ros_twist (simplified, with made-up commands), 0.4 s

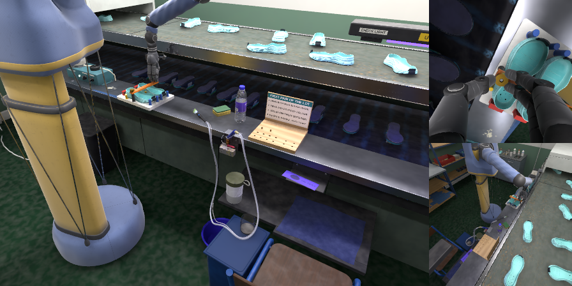R 634 -161 862, 0 1 -100, -99 -14 0, 17, tips 0 -21 176, 15 18 178, -15 18 178. Base. Camera -1010 -1080 1562, 80 24 -55, 30 -96 1

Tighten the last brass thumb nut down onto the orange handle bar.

twist: {linear: {x: 0.000, y: -0.004, z: 0.000}, angular: {x: -0.01, y: 0.02, z: -1.85}}
gripper: {position: 0.002}
thumb: {thumb_x: 0.000, thumb_y: 0.000, thumb_z: 0.000}
index: {index_x: 0.000, index_y: 0.000, index_z: 0.000}
middle: {middle_x: 0.000, middle_y: 0.000, middle_z: 0.000}
cmd_vel: {linear: {x: 0.000, y: 0.000}, angular: {z: 0.000}}
